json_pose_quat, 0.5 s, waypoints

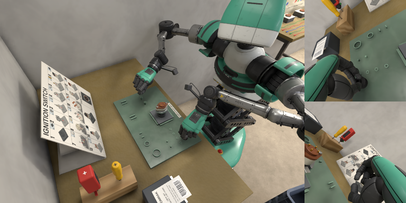R 597 -126 110, 59 14 -79, 64 51 57, 1, tips 18 35 106, 18 59 108, 6 44 74, -10 40 66, -21 39 59. L 505 140 53, -1 0 -100, -97 -26 1, 2, tips 15 -39 123, 24 -58 125, 7 -54 124, -10 -41 56, -21 -41 51. Base. Camera 853 442 745, -33 -58 -74, -87 49 0
{"right": {"position": [0.597, -0.126, 0.110], "rotation": [0.242, 0.444, 0.836, 0.213], "gripper": 0.001, "thumb": [0.018, 0.035, 0.106], "index": [0.018, 0.059, 0.108], "middle": [0.006, 0.044, 0.074], "ring": [-0.010, 0.040, 0.066], "little": [-0.021, 0.039, 0.059]}, "left": {"position": [0.505, 0.140, 0.053], "rotation": [0.001, 0.794, -0.608, -0.004], "gripper": 0.002, "thumb": [0.015, -0.039, 0.123], "index": [0.024, -0.058, 0.125], "middle": [0.007, -0.054, 0.124], "ring": [-0.010, -0.041, 0.056], "little": [-0.021, -0.041, 0.051]}, "base": [0.000, 0.000, 0.000]}

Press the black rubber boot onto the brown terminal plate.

{"right": {"gripper": 0.000, "thumb": [0.018, 0.036, 0.106], "ring": [-0.010, 0.040, 0.067]}, "left": {"position": [0.508, 0.126, 0.062], "rotation": [0.000, 0.778, -0.628, 0.000], "gripper": 0.000, "thumb": [0.017, -0.050, 0.119], "index": [0.022, -0.052, 0.122], "middle": [0.006, -0.050, 0.122], "ring": [-0.010, -0.043, 0.056], "little": [-0.021, -0.042, 0.050]}}
